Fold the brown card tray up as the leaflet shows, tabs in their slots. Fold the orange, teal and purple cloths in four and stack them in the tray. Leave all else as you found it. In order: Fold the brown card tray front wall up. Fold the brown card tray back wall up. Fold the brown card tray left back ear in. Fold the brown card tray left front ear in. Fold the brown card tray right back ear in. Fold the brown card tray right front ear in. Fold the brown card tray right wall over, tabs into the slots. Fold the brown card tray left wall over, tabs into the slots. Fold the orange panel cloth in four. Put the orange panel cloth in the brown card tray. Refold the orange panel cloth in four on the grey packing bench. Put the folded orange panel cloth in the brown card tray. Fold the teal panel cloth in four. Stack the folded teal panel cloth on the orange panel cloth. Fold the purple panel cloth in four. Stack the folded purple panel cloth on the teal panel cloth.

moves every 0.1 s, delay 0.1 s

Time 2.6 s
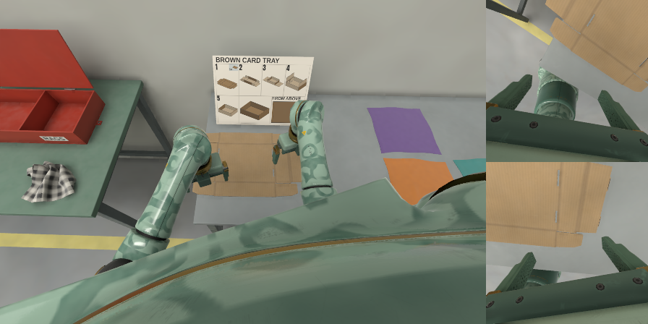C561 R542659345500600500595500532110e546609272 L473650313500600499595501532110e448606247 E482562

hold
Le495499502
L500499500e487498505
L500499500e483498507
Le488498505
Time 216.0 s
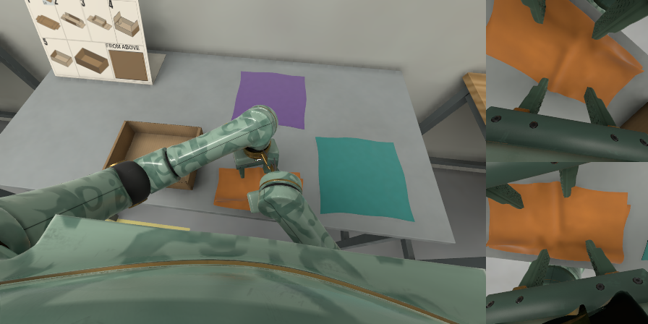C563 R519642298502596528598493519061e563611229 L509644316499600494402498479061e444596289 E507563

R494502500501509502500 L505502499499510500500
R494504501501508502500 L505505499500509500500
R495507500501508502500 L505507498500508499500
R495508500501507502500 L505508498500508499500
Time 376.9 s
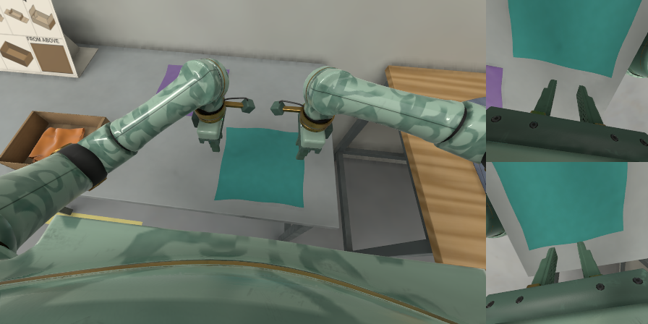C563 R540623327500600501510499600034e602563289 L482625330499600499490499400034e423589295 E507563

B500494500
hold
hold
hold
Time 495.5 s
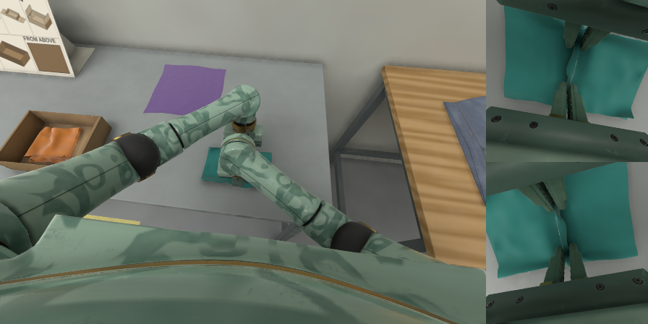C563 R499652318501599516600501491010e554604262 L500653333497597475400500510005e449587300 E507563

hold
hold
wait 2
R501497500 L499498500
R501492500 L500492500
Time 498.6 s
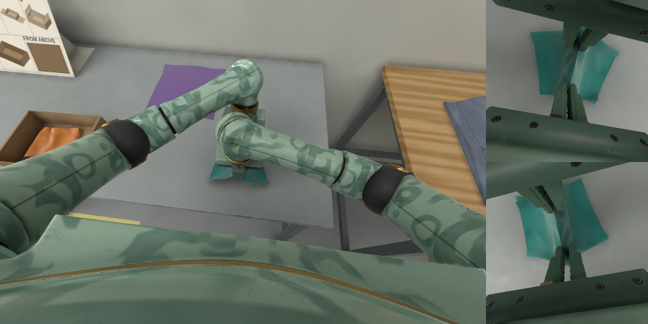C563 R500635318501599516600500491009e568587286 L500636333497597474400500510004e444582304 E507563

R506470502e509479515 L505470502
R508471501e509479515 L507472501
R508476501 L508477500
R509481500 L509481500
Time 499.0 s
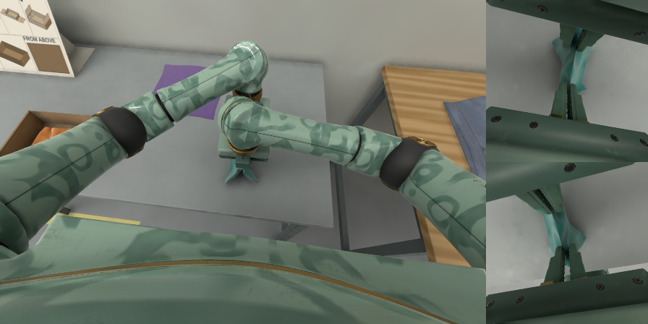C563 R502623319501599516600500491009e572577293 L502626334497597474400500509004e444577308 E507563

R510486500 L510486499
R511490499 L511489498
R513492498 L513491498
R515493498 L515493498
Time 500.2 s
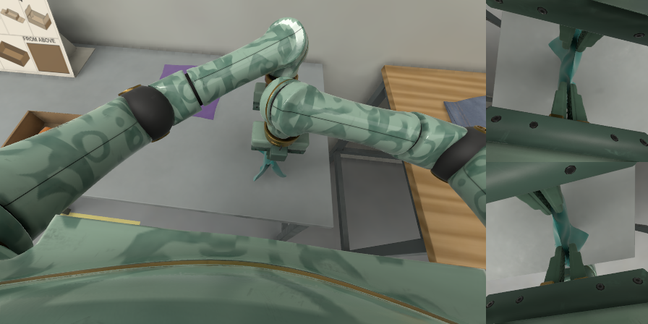C563 R520614318501599516600500491009e589571292 L520616333497597474400500509004e459569310 E507563

R500500499
hold
hold
R498505500500500498500 L497505500500500498500
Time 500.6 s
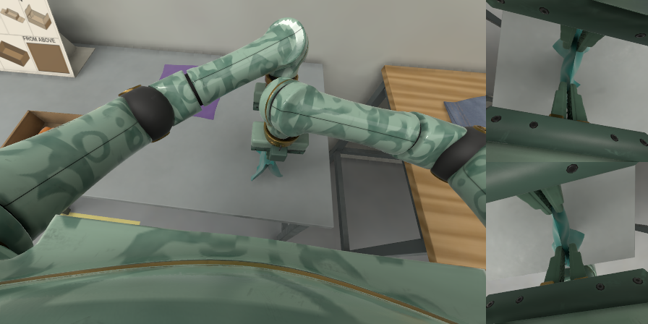C563 R520614317501599516600500491009e589571292 L520616333497597474400500509004e459569310 E507563

R496511500499500496500 L495510500500500496500
R494512500499500495500 L494512500500500495500
R493511500500500496500 L494512500499500495500
R491511500500500496500 L491512501499500496500e490514493
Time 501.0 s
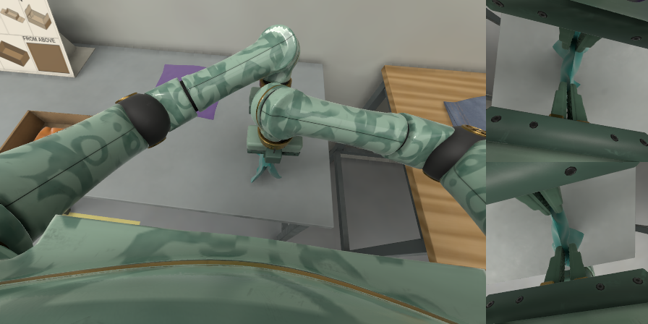C563 R518618318506599515599495491009e585572293 L518619333502597474401505509004e456573309 E507563

R489511500500500496500 L490511501500500496500
R487511501500500496500 L487511501500500496500
R486510501500500497500 L485511501500500496500
R486511501500500497500 L486511501500500496500
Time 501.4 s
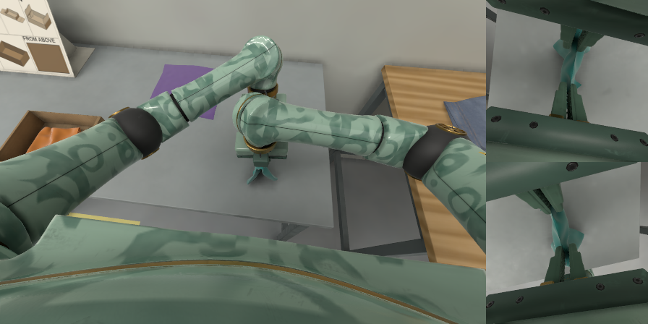C563 R514623318513598515599489491009e578573295 L514625334508596473401511509004e451578306 E507563

R486511501500500497500 L486511501500500497500
R486511501500500497500 L486512501500500497500
R486512501500500497500 L486512502500500497500
R486513501 L486513501499500498500
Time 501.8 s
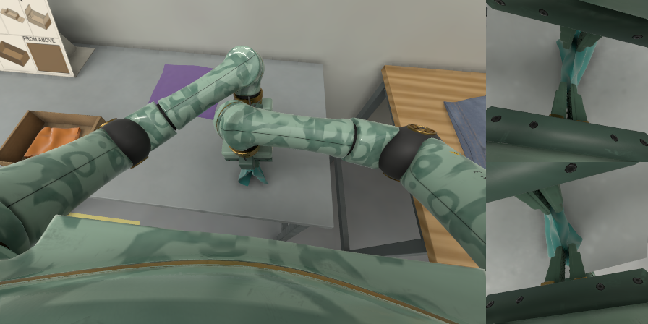C563 R507628319518597514598484490009e569575295 L507630334513595473402516509004e444583303 E507563

R486513501500500498500e482509494 L486513501500500498500
R487513501500500498500 L488513501500500498500
R488512501500499498500 L488512501500500498500
R489511500 L489512501500499498500
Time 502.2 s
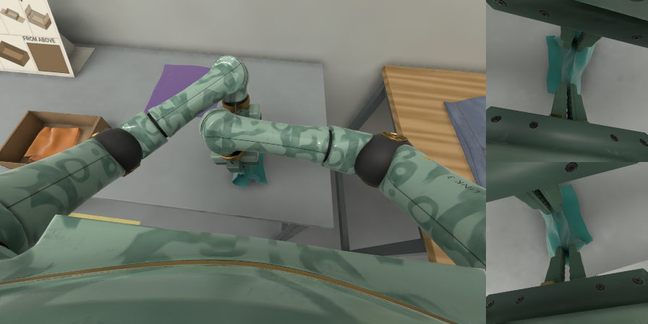C563 R501634319521597513597480490009e560578293 L502636335516595472402520510004e440586301 E507563

R490510500501500499500 L490510501500500498500
R491509500 L491510500
R491508500500500499500 L491509501500500499500
R492508501500500498500 L492509501500500498500
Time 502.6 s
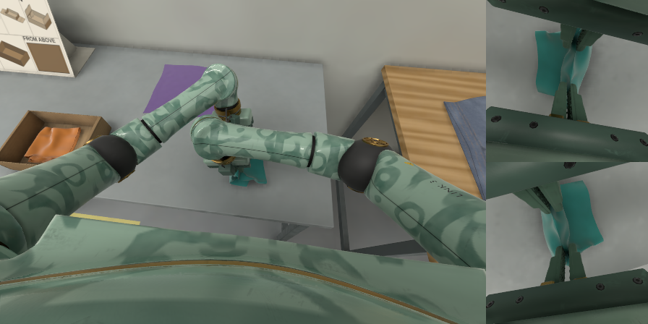C563 R497639320523596514597478490009e554579292 L497641335519594472403522509004e437588298 E507563

R494507501 L493508500500500498500
R496504500
hold
hold
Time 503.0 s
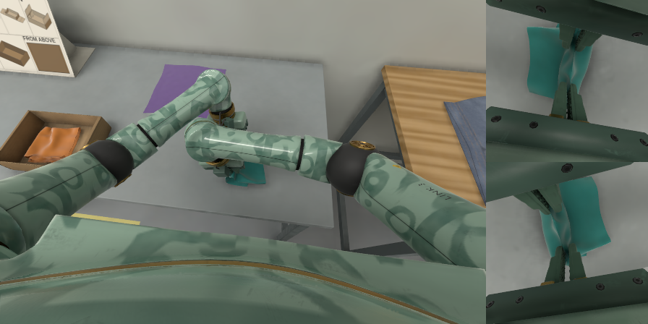C563 R494642320525596513597476490009e549580291 L494644335521594472403524509004e435589297 E507563

L500500500
hold
B500504500
B500511500
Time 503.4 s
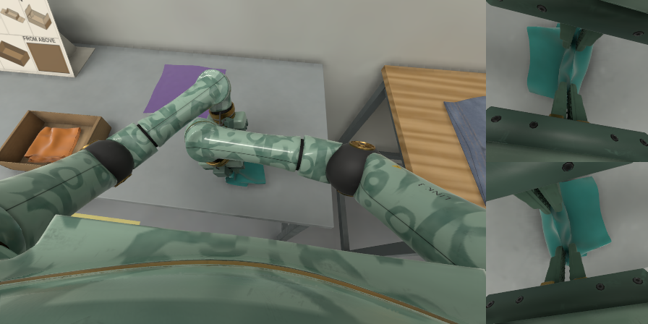C563 R494642320525596513597476490009e549580291 L494644335521594472403524509004e435589297 E507563

B500520500
B500528500
B500535500
B500541500
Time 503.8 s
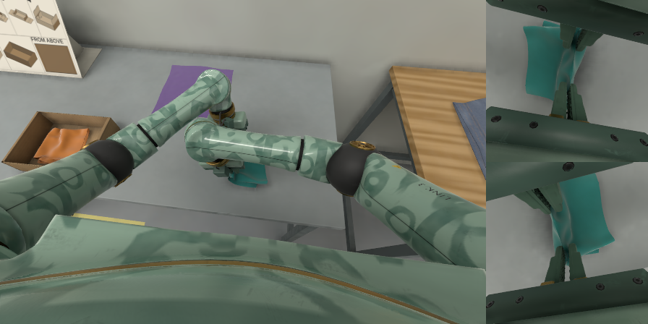C563 R494642320525596513597476491009e551580290 L494644335521594472403524509004e437589297 E507563

B500546500
B500550500
B500553501
B500554501
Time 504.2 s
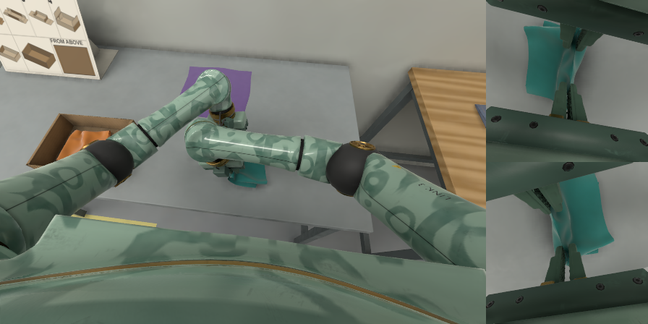C563 R494642320525596513597476490009e552580290 L494644335521594472403524509004e438589297 E507563

B500554500
B500553500
B500550500
B500546500
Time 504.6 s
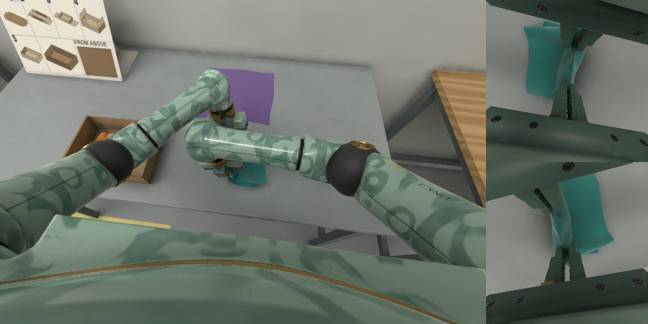C563 R494642320525596513597476490009e552580290 L494644335521594472403524509004e438589297 E507563

B500541500
B500534500
B500527500
B500520500
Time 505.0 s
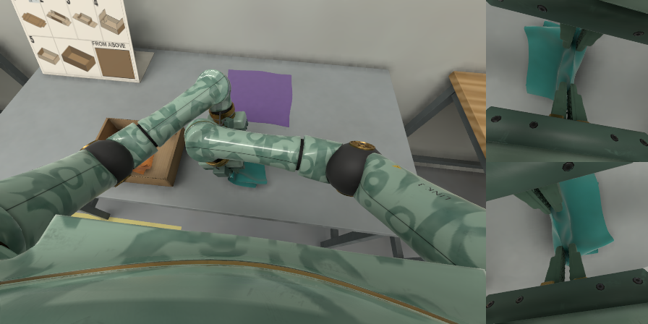C563 R495642320525596513597476490009e551580290 L495644335521594472403524509004e437589297 E507563

B500512500
hold
hold
hold
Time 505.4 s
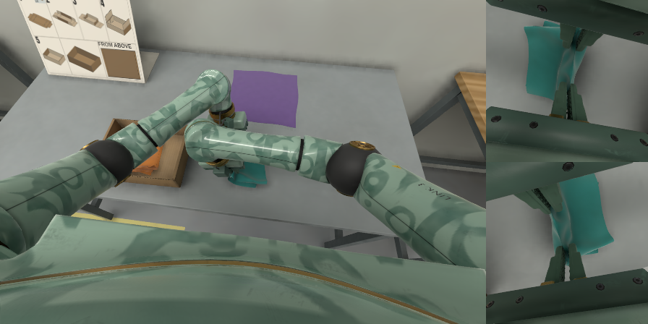C563 R494642320525596513597476490009e549580291 L494644335521594472403524509004e435589297 E507563

hold
hold
hold
hold
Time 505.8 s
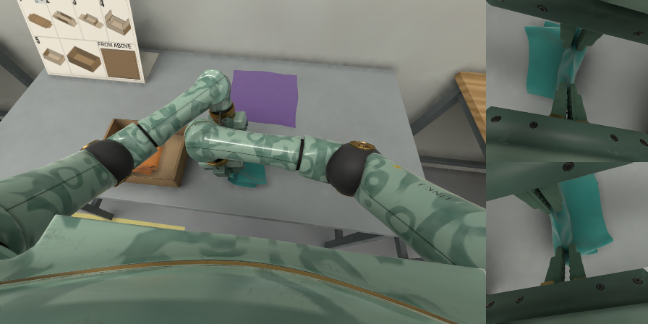C563 R494642320525596513597476490009e549580291 L494644335521594472403524509004e435589297 E507563

R504494500500500501500 L504493500500500501500
R507488501 L507487501
R509485501500500502500 L509485501500500502500
R509485501500500502500 L509486500500500502500
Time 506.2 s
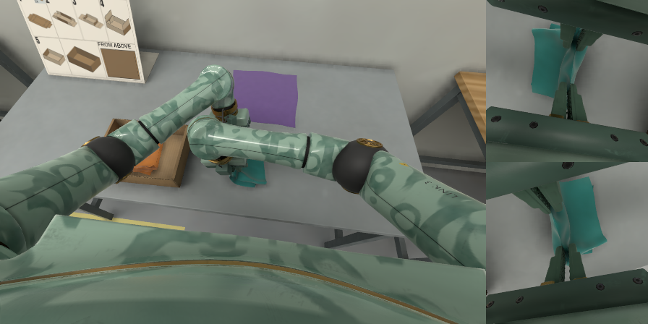C563 R496639320524596514597478491009e552579292 L496641336520594472403523509004e436588298 E507563

R509486501 L509485501500500502500
R509486501500500501500 L508485501500500502500
R509486501500500502500 L509485501
R509486501 L509485501500500501500
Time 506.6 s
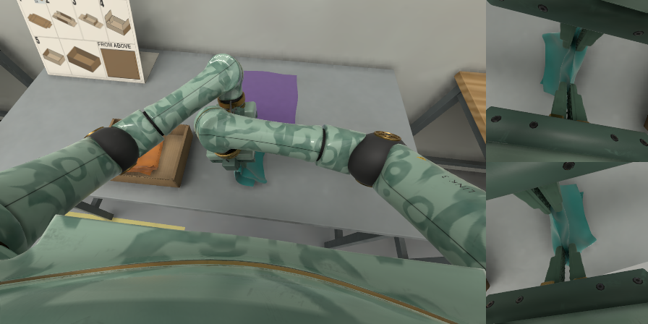C563 R500632321521597514598480491009e558577294 L500634336517595472402520509004e438585301 E507563

R509486501500500501500 L509485501500500502500
R508487501500500502500 L508486500500500502500
R505492500 L505491500
hold
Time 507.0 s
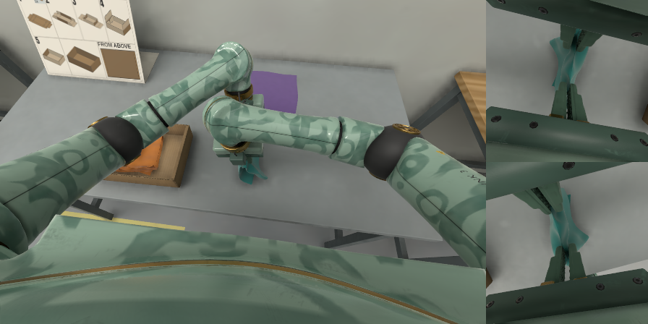C563 R504627321518597515598483491009e564575296 L504628337514595473402517509004e441581304 E507563

L500499500500500500500
hold
hold
B500502500
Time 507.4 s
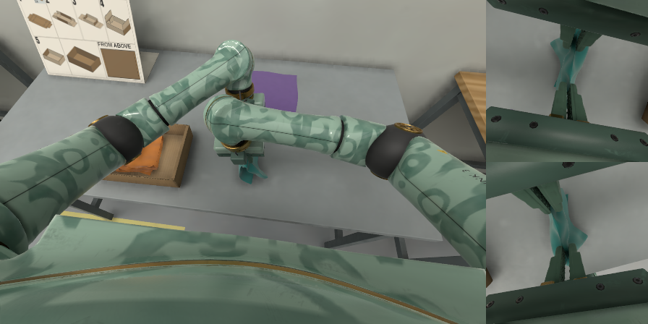C563 R504626321518597514598483491009e564574296 L504628337514595473402517509004e442581305 E507563

B500508500
B500516500
B500524500
B500531500
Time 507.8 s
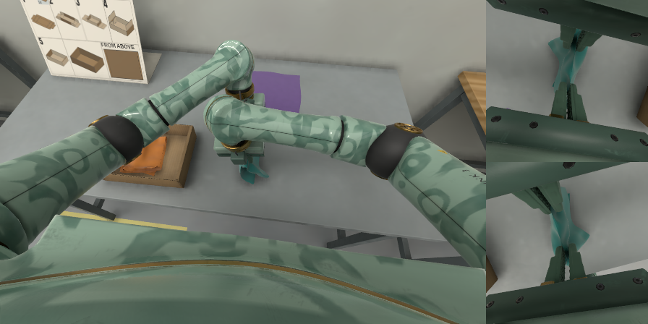C563 R504626321518597514598483491009e565574296 L504628337514595473402517509004e443581305 E507563

B500538500
B500544500
B500549500
B500553501
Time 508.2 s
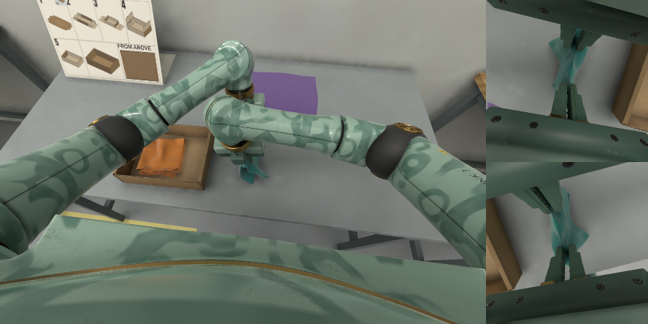C563 R504626321518597514598483491009e567574296 L504628337514595473402517509004e444581304 E507563

B500556501
B500557500
B500556500
B500554500
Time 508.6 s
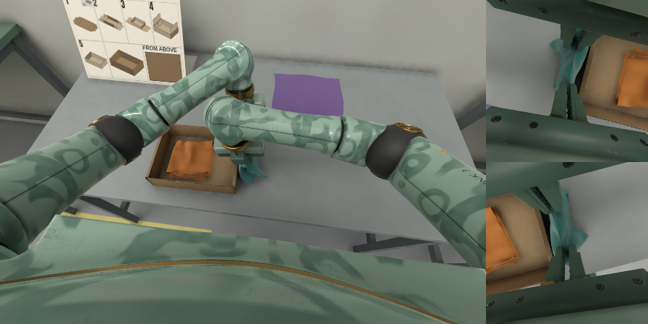C563 R504626321518597514598483491009e568574295 L504628337514595473402517509004e445581304 E507563

B500552500
B500548500
B500543500
B500537500
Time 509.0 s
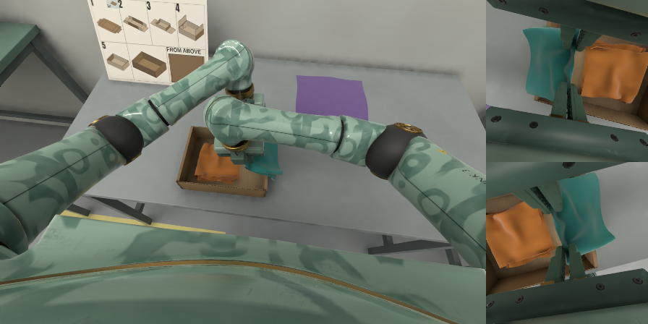C563 R504626321518597514598483491009e567574296 L504628337514595473402518509004e444581304 E507563

B500530500
B500522500
B500514500
hold
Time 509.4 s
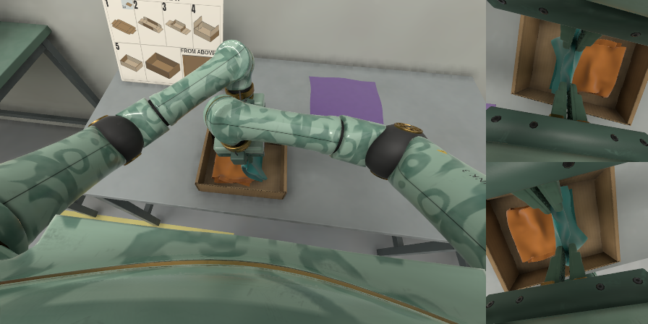C563 R504626321518597514598483491009e566574296 L504628337514595473402518509004e443581305 E507563

hold
hold
hold
hold
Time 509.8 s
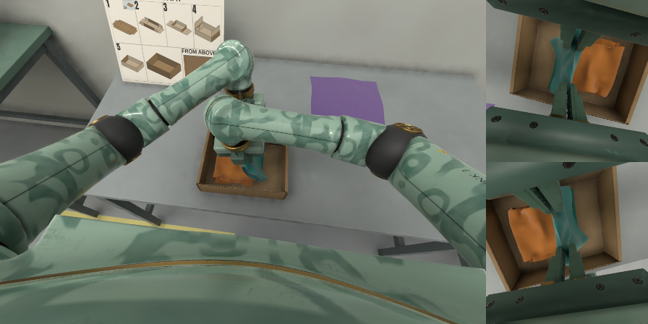C563 R504626321518597514598483491009e564574296 L504628337514595473402517509004e441581305 E507563

hold
hold
R494503498500500498500 L494504498500500499500
R487507496500500497500 L487509496500500497500
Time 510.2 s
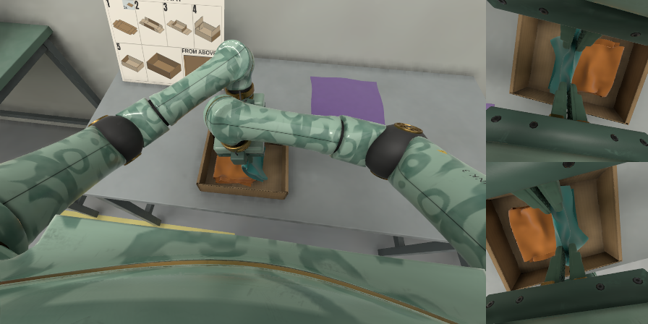C563 R504627321518597514598483491009e564574296 L503628337514595473402517509004e441581305 E507563

R484509496500500496500 L484510496500500496500
R485509497500501496500 L485510498500501496500
R487509499500500497500 L487510499499501497500
R488509500500500498500 L488510500499500497500
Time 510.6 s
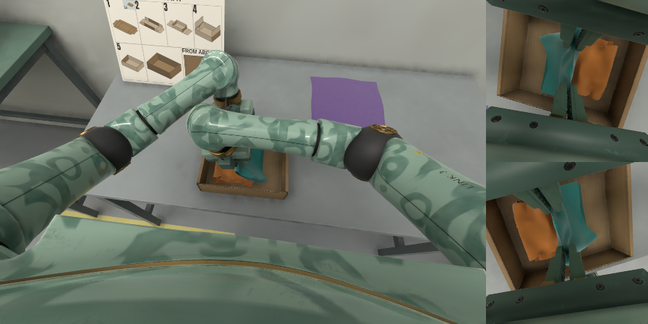C563 R497631320525596514597477490009e555575295 L497633336519594472403523510004e435585301 E507563

R488509501500500498500 L489509501
R489509501500500498500 L489509501500500498500
R490509501500500498500 L490510501500500497500
R491509501500500498500 L491510501
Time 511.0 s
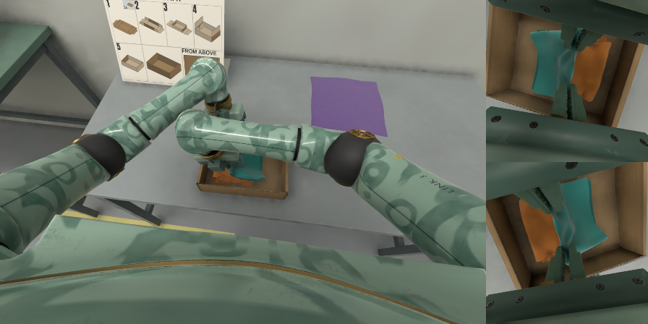C563 R492635321528595513596473490009e547576293 L492637336523593471404526509004e432587299 E507563

R492509500 L492509500500500498500
R493509500500499499500 L493509500
R494509500 L493509501500500499500
R494509500500500499500 L494509501500500499500
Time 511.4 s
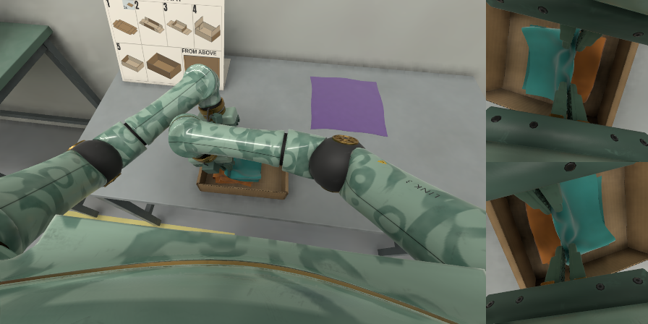C563 R489639321530594513595471491009e541576291 L489642336525592471405529510004e430589296 E507563

R495509500 L495509500
R496508500500500499500 L496508500501500499500
R497505500 L498505500
hold
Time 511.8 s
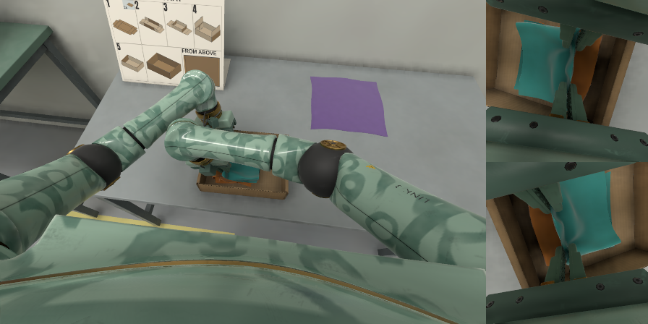C563 R487643321532594512595469491009e536577289 L487645337527592472405530510004e429590295 E507563

hold
hold
R501498500500500500510 L500498500499500500511
R501497499500500500513 L501497500499500500518
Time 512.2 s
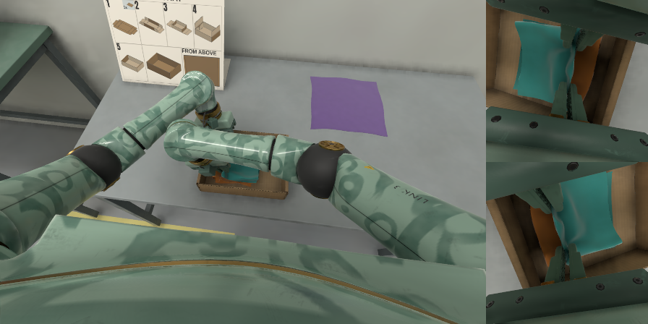C563 R487643321532594512595469491010e535577289 L487646337527592472405530510004e429590295 E507563

R501497499501500502500 L502497499500500501500
R501497500501500504500 L501497499501500503500
R499497500500500506500 L499497500501500506500
R497497500500500508500 L497497500501500508500
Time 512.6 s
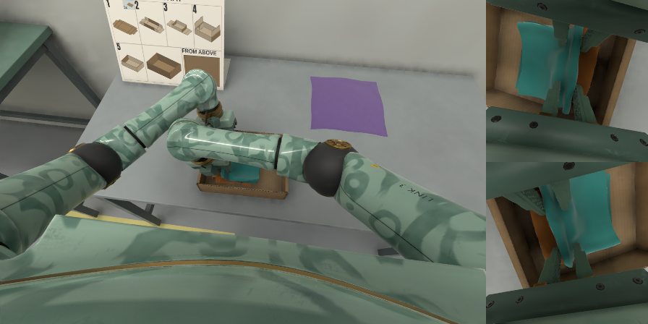C563 R487642321528595513596473491022e538577290 L487644337524593472404527510022e429590295 E507563

R495497500501501509500 L495496500501500509500
R494497500501501509500 L494496500501500510500
R493496500501500509500 L493496501501500510500
R493495500501500510500 L493495501501500509500
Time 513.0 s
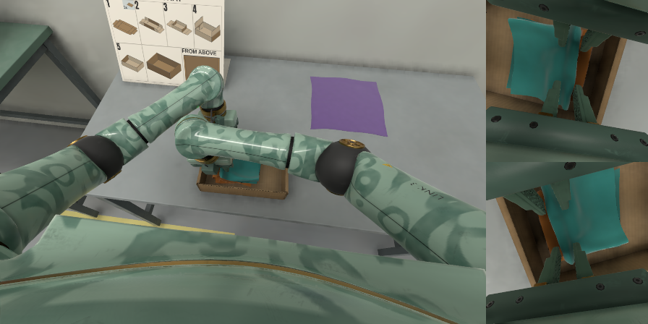C563 R485641321515598514599486490022e544578291 L485643337510596473401513510022e430587298 E507563

R493494500501500510500 L493494500501500509500
R494493500501500509503 L494493500501500509500
R497492500 L497491500
R499490499 L500489500500500502503
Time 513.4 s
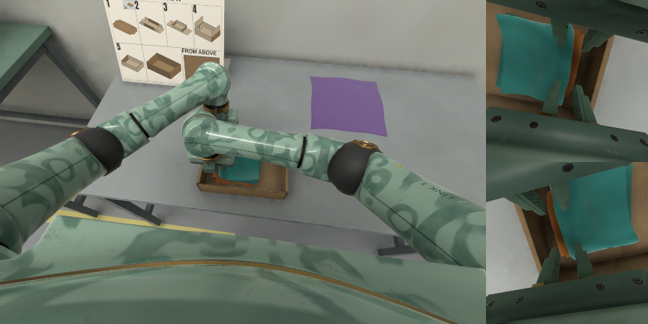C563 R482638322502599516599500490025e550580291 L482640337498597475400500510022e431585301 E507563

R500487500 L500487499
R502484500 L501484499
R504482500 L503482499
R504482499500500500503 L504482499
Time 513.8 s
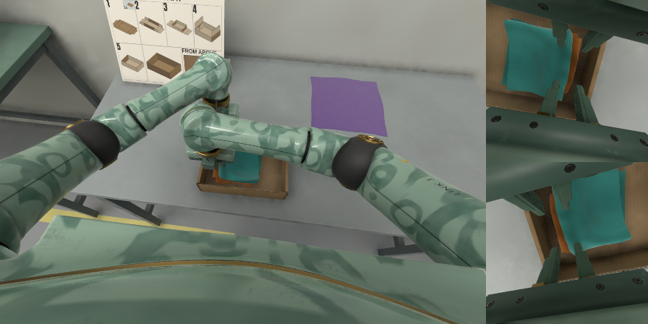C563 R483632322502599516599500490025e551578293 L482634337497597475400500510025e430582303 E507563

R502489499 L503489499
L501496499
hold
hold
